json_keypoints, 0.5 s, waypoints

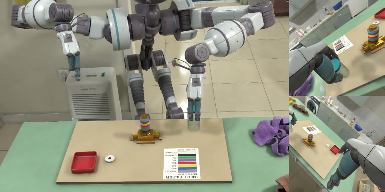R 603 -437 292, 0 0 -100, 100 0 0, 83, tips 21 -14 152, 22 126 154, 8 54 93. L 805 23 102, 0 0 -100, -97 25 0, 49, tips 22 -21 153, 34 -91 155, 9 -90 155. Camera 2145 -396 1103, -83 13 -54, 20 98 -8
{"right": {"points": [602.8, -436.9, 411.8, 551.2, -436.9, 291.7, 654.5, -436.8, 291.8], "thumb": [21.4, -13.8, 151.8], "index": [21.8, 125.5, 154.1], "middle": [8.4, 54.2, 92.8]}, "left": {"points": [804.9, 23.6, 222.0, 771.9, 32.0, 101.9, 838.7, 14.9, 102.1], "thumb": [22.5, -21.2, 153.0], "index": [34.4, -90.9, 154.7], "middle": [8.9, -90.4, 154.9]}}

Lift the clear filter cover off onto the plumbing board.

{"right": {"points": [603.0, -437.5, 411.6, 551.5, -437.5, 291.6, 654.6, -437.5, 291.6], "thumb": [21.2, -13.5, 151.9], "index": [21.6, 129.5, 152.5], "middle": [8.4, 54.6, 92.6]}, "left": {"points": [805.3, 23.5, 220.8, 765.0, 33.1, 100.8, 845.6, 12.8, 100.9], "thumb": [21.1, -15.5, 153.0], "index": [34.4, -98.8, 154.7], "middle": [9.0, -99.0, 154.0]}}
